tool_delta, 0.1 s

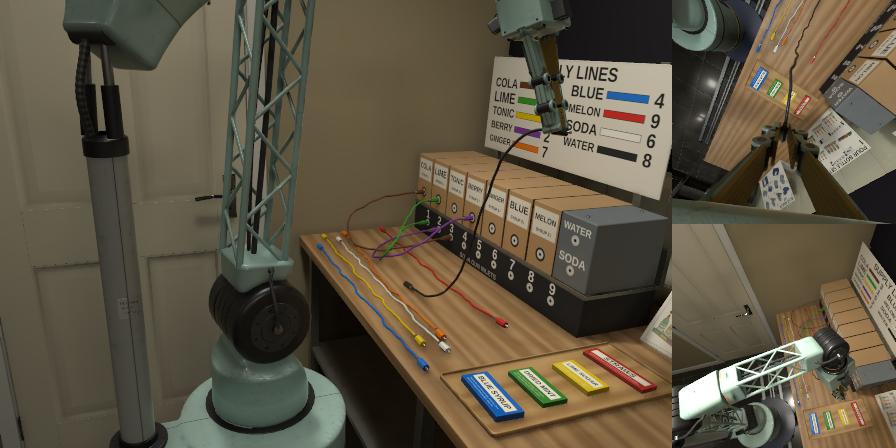R 409 121 1008, 23 94 -26, 72 1 69, 15. Base. Camera 638, 1 32 95, 100 -2 0

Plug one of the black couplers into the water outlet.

R506517496492500483485 B500500500
